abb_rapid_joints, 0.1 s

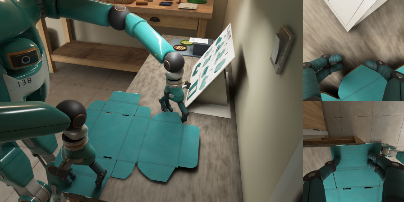R joints 87 63 -95 110 -97 64 66, 415 -213 819, 0 0 -100, -100 -2 0, 67, tips 0 -43 146, 12 41 146, -12 42 146. L joints 87 33 -87 53 -89 68 -2, 615 156 810, 9 1 -100, 77 -64 6, 48, tips 0 33 130, 12 -32 130, -12 -32 131. Torso joints 475. Base. Camera 687 -574 1383, -18 80 -57, 97 24 2
T_ROB_R: MoveAbsJ [86.6,63.5,-95.1,110.5,-97.1,64.0,65.7], vmax, fine, tool0;
T_ROB_R: g_MoveTo 67.0;
T_ROB_R: Set_thumb [0.0,-42.6,145.6];
T_ROB_R: Set_index [11.5,41.5,146.2];
T_ROB_R: Set_middle [-11.5,41.5,146.2];
T_ROB_L: MoveAbsJ [87.4,33.4,-87.2,52.5,-88.9,68.0,-1.8], vmax, fine, tool0;
T_ROB_L: g_MoveTo 48.2;
T_ROB_L: Set_thumb [0.0,33.2,129.7];
T_ROB_L: Set_index [11.5,-32.3,130.5];
T_ROB_L: Set_middle [-11.5,-31.9,130.7];
Set_torso [474.9];
Set_base [0.0,0.0,0.0];

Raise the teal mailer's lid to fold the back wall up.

T_ROB_R: MoveAbsJ [84.8,62.3,-95.6,108.8,-98.5,62.7,65.0], vmax, fine, tool0;
T_ROB_R: g_MoveTo 67.5;
T_ROB_R: Set_thumb [0.0,-43.1,145.5];
T_ROB_R: Set_index [11.5,41.7,146.5];
T_ROB_R: Set_middle [-11.5,41.7,146.5];
T_ROB_L: MoveAbsJ [87.5,32.9,-87.1,51.5,-88.7,68.1,-2.4], vmax, fine, tool0;
T_ROB_L: g_MoveTo 48.5;
T_ROB_L: Set_thumb [0.0,33.8,129.6];
T_ROB_L: Set_index [11.5,-32.6,130.6];
T_ROB_L: Set_middle [-11.5,-31.7,130.0];
